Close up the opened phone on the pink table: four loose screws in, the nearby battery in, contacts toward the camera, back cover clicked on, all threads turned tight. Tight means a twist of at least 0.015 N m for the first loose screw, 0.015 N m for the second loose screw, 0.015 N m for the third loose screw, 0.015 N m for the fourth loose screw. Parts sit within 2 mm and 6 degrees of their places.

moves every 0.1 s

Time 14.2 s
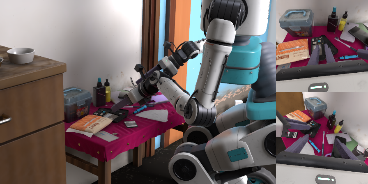C518 R499650714422561491488500599110e613598764 L475664689438561549557491582022e544626585

L495509506501501499500
L496509505
L496508504
L497505504
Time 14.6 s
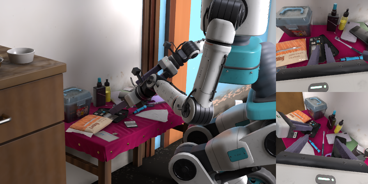C518 R499650714422561491488500599110e613598764 L473668691439561550557490582022e543626588

L498504502
hold
L500502500500500500500
L500502499500500500479
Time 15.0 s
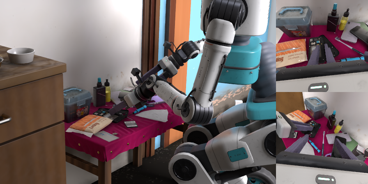C518 R499650714422561491488500599110e613598764 L473668692438560550557490581022e542626588

hold
hold
hold
hold
hold
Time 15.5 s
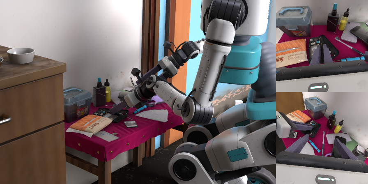C518 R499650714422561491488500599110e613598764 L473668692438560550557490581012e542626588

hold
hold
L501499499
L501495498
R499500500 L500488495500501500500
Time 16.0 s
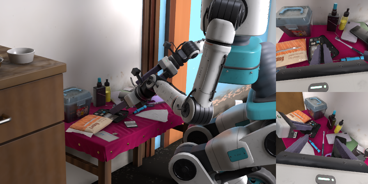C518 R499650714422561491488500599110e613598764 L473668691439561550557490582012e542626588

R498501498500501500500 L497482491499502501500e496498489
R495503493500502500500 L494480482497505501500e489495480
R491504488500504500500 L491481473496507501500
R486506483500506500500 L488482469495508502500
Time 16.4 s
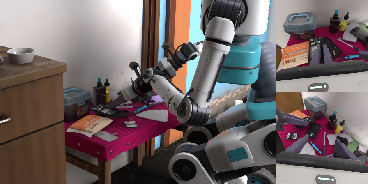C518 R497651712421561493492500600110e611603760 L471660683442562552563494578012e537624578

R483508479500508500500 L487483469495508502500
R482509477500509500500 L489487475496507501500
R481508477500509500500 L493491484498504501500
R482508478500508500500 L496495493499502501500
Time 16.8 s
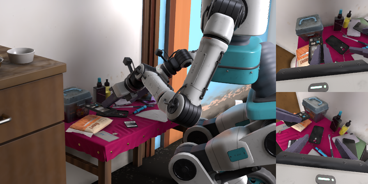C518 R489655702421561503504500600110e603617744 L466654673446564554570499571012e529617566

R484508480500507500500
R488506484500505500500
R492503490500504500500
R497502495
